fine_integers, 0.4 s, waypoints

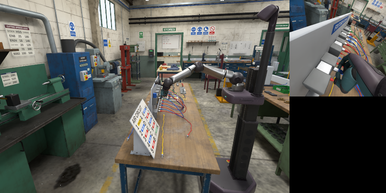R 735 28 204, 28 0 -96, 1 -100 0, 0, tips 16 37 105, 18 58 108, 6 45 63, -11 43 55, -22 42 50. Base. Camera 627 1512 709, 17 -94 -31, -99 -17 -2
73500,2760,20359,-31089,-140,-4474,0,1608,3684,10510,1826,5839,10773,645,4492,6278,-1059,4337,5528,-2200,4242,5039,0,0,0

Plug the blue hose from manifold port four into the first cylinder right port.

73095,2756,20302,-31072,-308,-4469,0,2095,6038,8904,2444,3368,9013,647,4490,6287,-1076,4342,5489,-2205,4267,5072,57,7,2
